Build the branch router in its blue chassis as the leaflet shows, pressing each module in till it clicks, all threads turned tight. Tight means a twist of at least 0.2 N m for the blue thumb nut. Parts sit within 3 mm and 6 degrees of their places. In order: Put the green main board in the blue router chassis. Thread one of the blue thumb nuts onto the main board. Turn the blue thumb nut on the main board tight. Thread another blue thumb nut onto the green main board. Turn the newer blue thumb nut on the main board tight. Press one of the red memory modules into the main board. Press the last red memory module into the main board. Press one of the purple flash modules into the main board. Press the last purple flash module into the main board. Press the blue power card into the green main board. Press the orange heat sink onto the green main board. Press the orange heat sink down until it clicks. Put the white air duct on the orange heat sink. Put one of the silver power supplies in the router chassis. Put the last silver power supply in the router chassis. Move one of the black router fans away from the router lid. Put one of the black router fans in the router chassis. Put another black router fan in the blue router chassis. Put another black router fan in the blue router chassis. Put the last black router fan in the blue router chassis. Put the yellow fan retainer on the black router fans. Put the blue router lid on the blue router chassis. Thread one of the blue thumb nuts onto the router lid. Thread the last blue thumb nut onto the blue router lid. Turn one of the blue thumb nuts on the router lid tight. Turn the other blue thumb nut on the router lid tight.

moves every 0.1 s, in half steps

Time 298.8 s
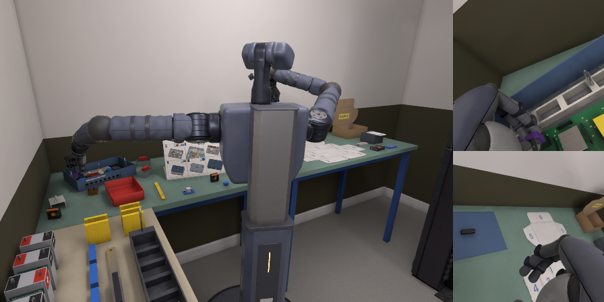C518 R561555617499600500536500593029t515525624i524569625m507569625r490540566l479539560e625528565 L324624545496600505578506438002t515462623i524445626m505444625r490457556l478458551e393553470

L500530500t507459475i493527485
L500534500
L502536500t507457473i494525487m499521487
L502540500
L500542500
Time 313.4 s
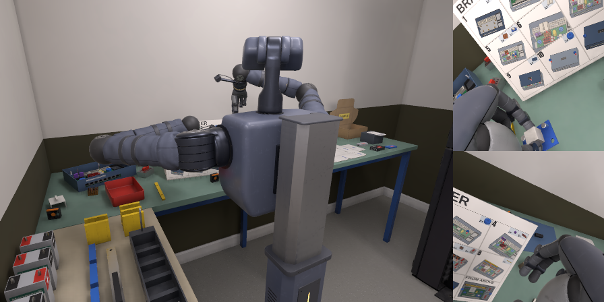C518 R512555572499600500500500600029t515525624i524569625m507569625r490540566l479539560e591529547 L459601518500600500545500411003t515465624i516437625m507455563r490457556l478458551e405564447

L486408495500502502500e490450493
L467398488500506502500e484446471
L428422473500512500500
L392462461498516498500
L377496456500518498500
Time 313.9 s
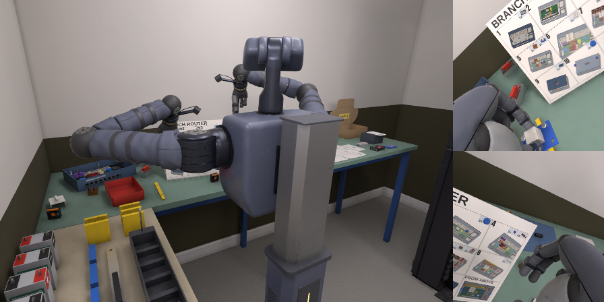C518 R513555572499600500500500600029t515525624i524569625m507569625r490540566l479539560e591529547 L441583512500600500536500407003t515465624i516437625m507455563r490457556l478458550e400555433

L384518460500518500500
L418546471500512500500
L453568483500508500500
L480568493
L494552500e501508484
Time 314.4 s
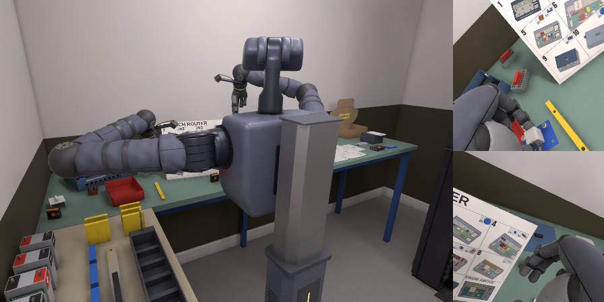C518 R513555572499600500500500600029t515525624i524569625m507569625r490540566l479539560e591529547 L425596506500600500528500404003t515465624i516437625m507455563r490457556l478458550e399560410

L500528500
hold
hold
hold
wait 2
B503500500
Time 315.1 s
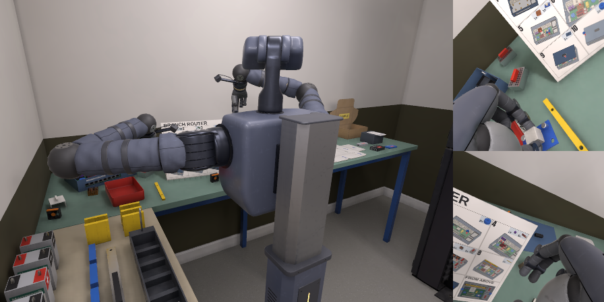C518 R512555572499600500500500600029t515525624i524569625m507569625r490540566l479539560e591528547 L425599506500600500528500404003t515465624i516437625m507455563r490457556l478458550e399560409

B510500500
B521500500
B533500500
Lt503485495 B543500500
B551500500
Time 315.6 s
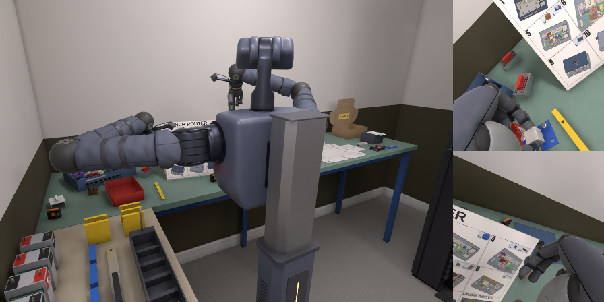C518 R507555583499600500500500600029t515525624i524569625m507569625r490540566l479539560e585528558 L419598517500600500528500404003t516465624i516437625m507455563r490457556l478458550e392560421

B558500500
B563500500
B566500500
B567500501
B566500501
